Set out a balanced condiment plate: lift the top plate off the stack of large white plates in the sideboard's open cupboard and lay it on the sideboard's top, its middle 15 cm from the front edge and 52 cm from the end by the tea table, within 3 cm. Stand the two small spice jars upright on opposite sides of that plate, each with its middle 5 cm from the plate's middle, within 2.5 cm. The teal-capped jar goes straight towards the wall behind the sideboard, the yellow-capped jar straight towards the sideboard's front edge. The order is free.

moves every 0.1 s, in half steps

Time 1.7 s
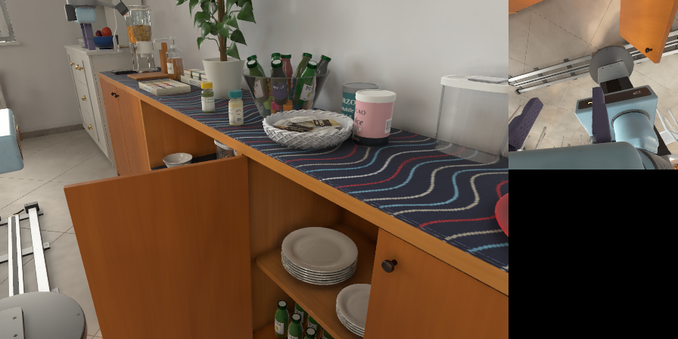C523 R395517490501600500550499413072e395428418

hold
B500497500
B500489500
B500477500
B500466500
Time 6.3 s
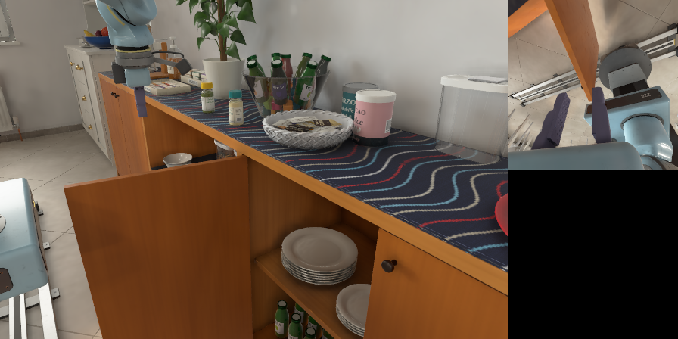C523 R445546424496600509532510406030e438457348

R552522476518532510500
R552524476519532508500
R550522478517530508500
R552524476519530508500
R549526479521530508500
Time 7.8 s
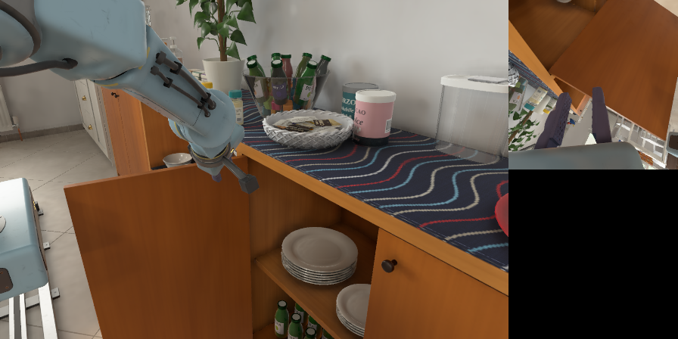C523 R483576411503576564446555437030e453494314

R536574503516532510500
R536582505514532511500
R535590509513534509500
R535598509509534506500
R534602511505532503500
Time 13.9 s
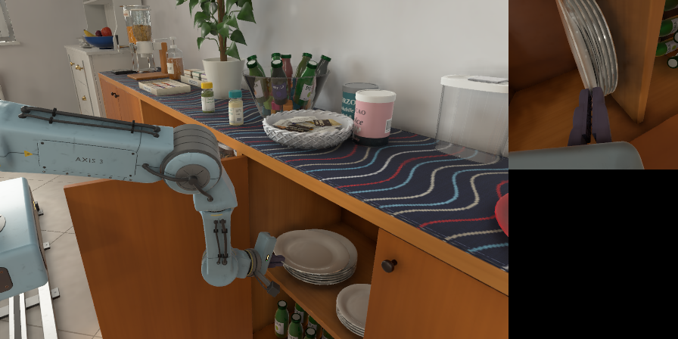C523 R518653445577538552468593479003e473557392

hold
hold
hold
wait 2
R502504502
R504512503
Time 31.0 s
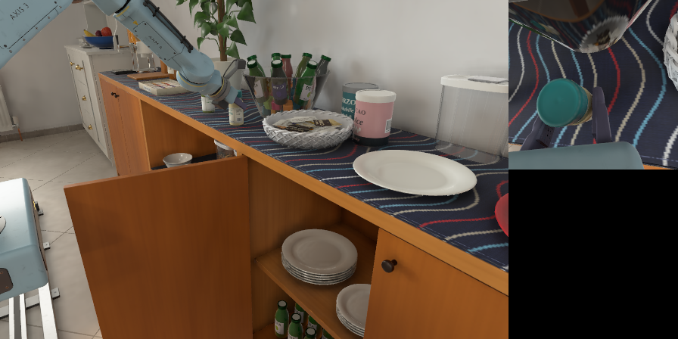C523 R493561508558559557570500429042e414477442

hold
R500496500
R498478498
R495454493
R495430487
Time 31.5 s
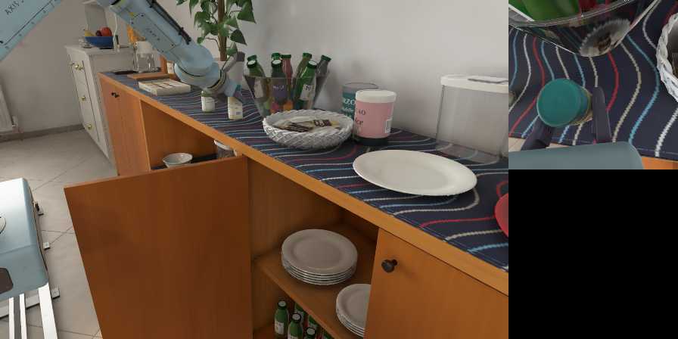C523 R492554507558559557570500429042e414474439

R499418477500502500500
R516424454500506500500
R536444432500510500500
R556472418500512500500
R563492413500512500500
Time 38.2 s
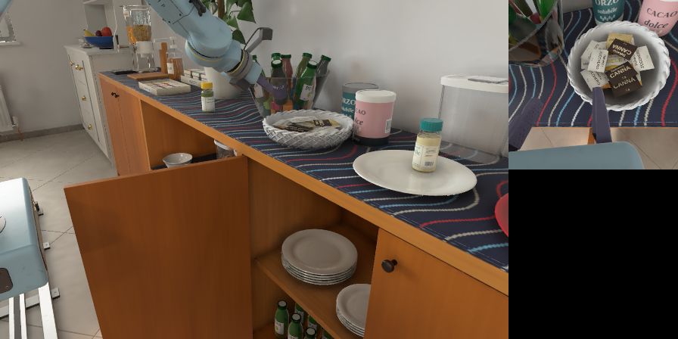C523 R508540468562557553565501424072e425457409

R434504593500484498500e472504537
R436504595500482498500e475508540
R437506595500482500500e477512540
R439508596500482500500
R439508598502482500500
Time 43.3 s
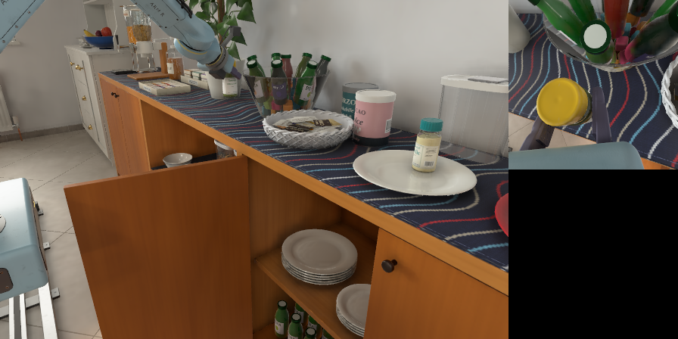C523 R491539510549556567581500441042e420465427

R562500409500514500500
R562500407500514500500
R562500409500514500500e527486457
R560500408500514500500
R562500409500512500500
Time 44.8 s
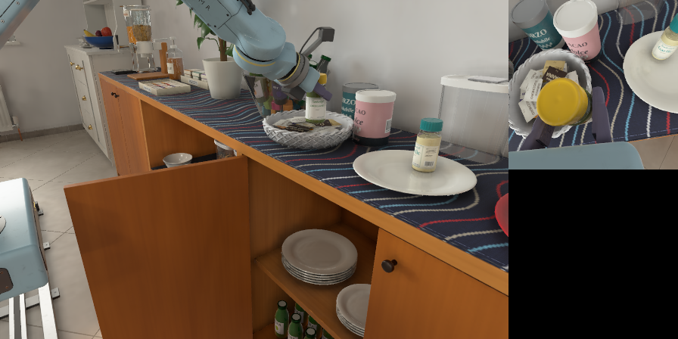C523 R542540434573555540549500413042e442462394

R562502409500522500500
R564502409500524500500
R564502407500524500500
R562504407500524500500
R562508409500524500500
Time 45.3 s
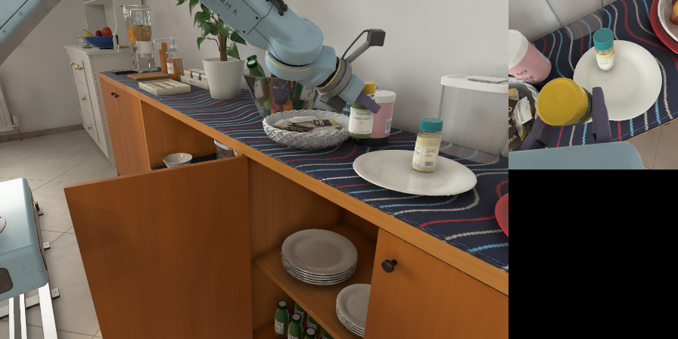C523 R559541408580556523528500404042e450468386

R560518418500522500500
R552534437500516500500
R539548457500510498500
R527550479500506498500
R515540495
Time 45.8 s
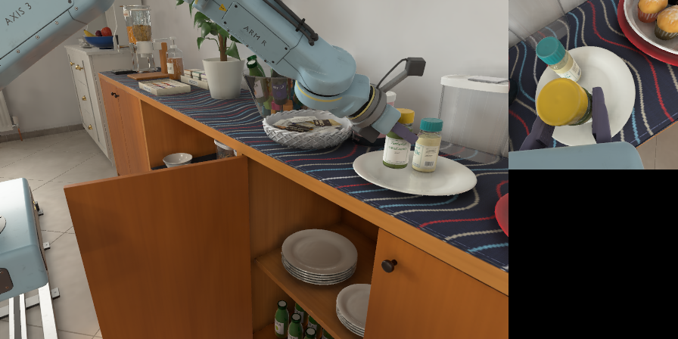C523 R570552396582556514517500401042e459479384

R504520499
R500506500
hold
hold
R500512502
R498524502
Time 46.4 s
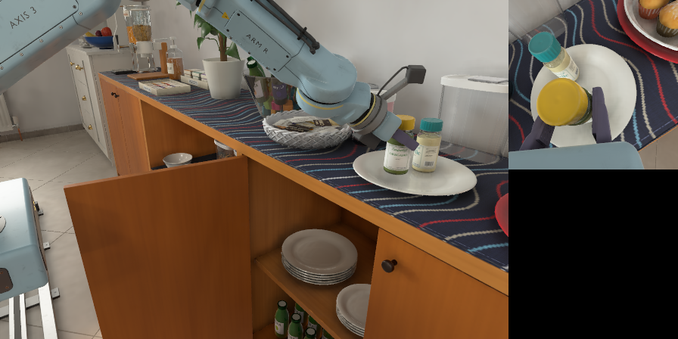C523 R570554396582555514517500401042e461481386

R498526502e507512504
R498518500e506510499
R500510498e504506501
R500504500e502502500
Re502502500
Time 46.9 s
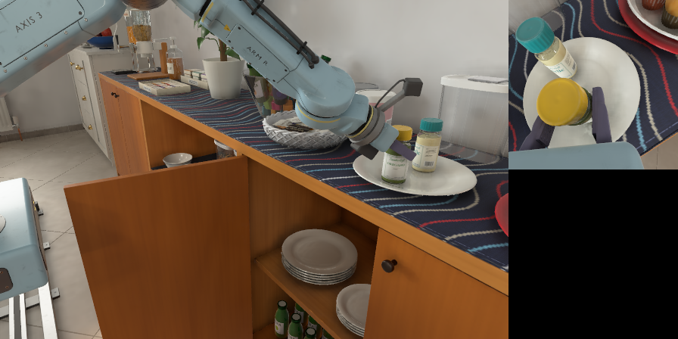C523 R570558396582555514517500401042e462484387

hold
hold
R500502500500500502530
hold
hold
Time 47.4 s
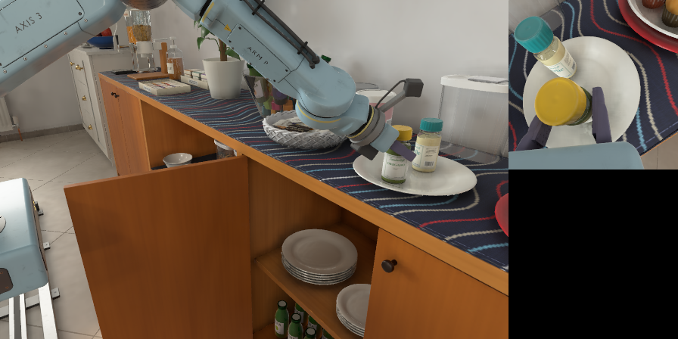C523 R570559396582556514517501401051e462484387

hold
R500500500
hold
R498498498
R488490489
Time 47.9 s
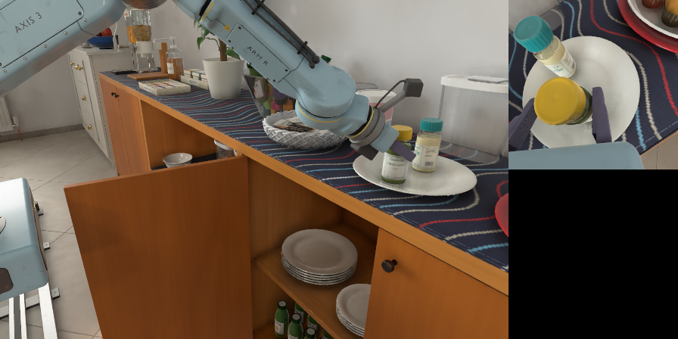C523 R570559395582556514517500401072e462484387

R475478481
R455462481
R438448483
R428438485
R428438483500500500500
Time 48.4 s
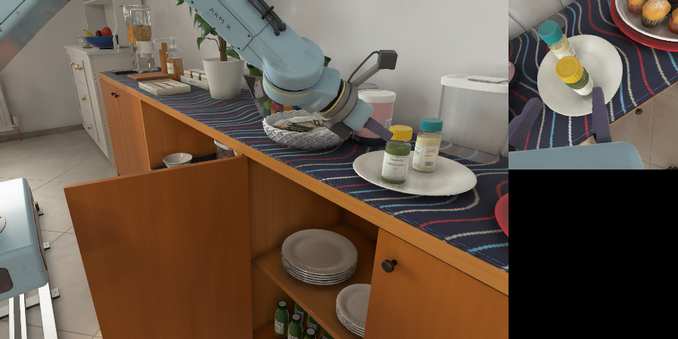C523 R555546391582556514517500401072e451469386

R436444485
R446454487
R463468492
R478482498
hold
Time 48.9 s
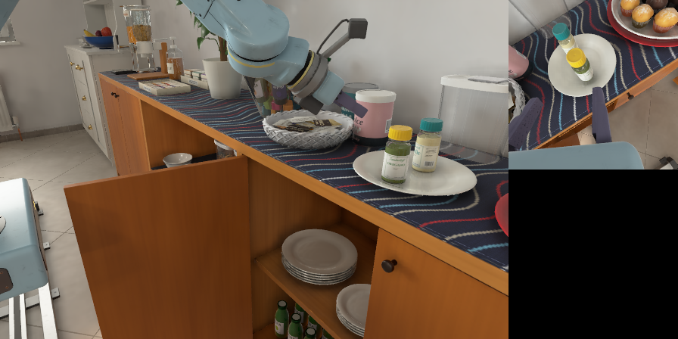C523 R544536388582556514517500401072e439457384

R498498500
hold
hold
hold
hold
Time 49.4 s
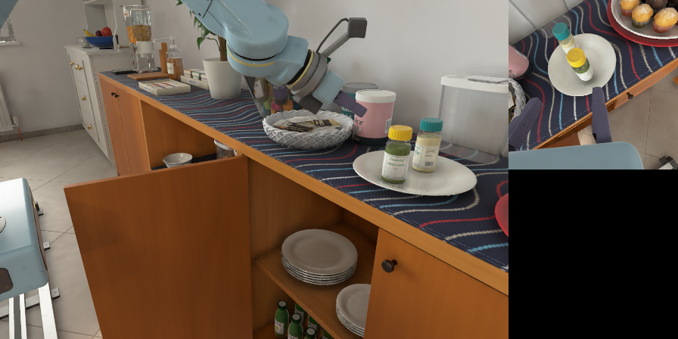C523 R544536388582556514517500401072e439457384

hold
hold
hold
hold
hold
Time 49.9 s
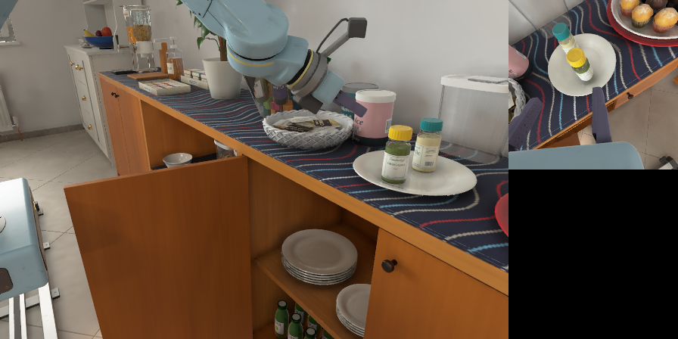C523 R544536388582556514517500401072e439457384

done
